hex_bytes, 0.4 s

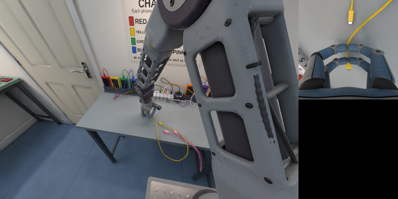R 4 523 425, 12 99 10, -52 15 -84, 0, tips 19 -9 131, 18 6 131, -18 7 131, -18 -9 131. Base. Head 9 42. Camera 1415, 0 67 74, 100 0 0

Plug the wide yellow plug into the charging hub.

5E147767ABA49D3306FFF800800800800800800800800800800800800800800800800800
